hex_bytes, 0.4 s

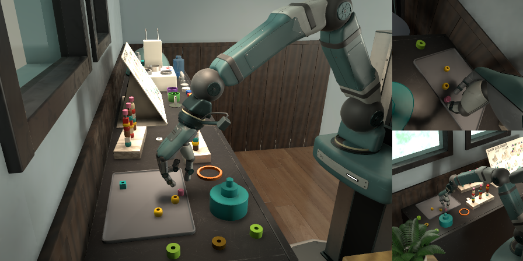R -39 407 658, 16 99 6, -92 17 -36, 11, tips 15 28 124, 16 65 126, 6 44 74. Base. Camera 454, 0 39 92, 100 0 0

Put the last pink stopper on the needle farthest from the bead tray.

81481C89B800800800E1C800800800800800800800800800800800800
